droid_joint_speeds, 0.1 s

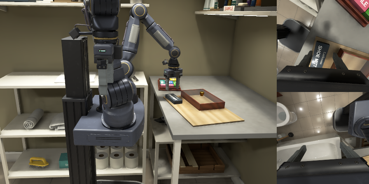R joints 60 -26 -13 94 -11 92 -75, 67 -483 329, 0 0 -100, 0 100 0, 110. L joints -5 12 -18 122 -23 45 -56, 350 298 81, 0 1 -100, 87 50 0, 65. Torso joints 499. Base. Camera 177 -1148 531, -3 95 -32, 100 3 1

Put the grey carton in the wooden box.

[0.00, 0.00, 0.00, 0.00, 0.00, 0.00, 0.00, 0.00, -0.06, 0.13, 0.19, 0.02, 0.10, -0.06, -0.24, 0.41, 0.000, 0.000, 0.000, 0.00]
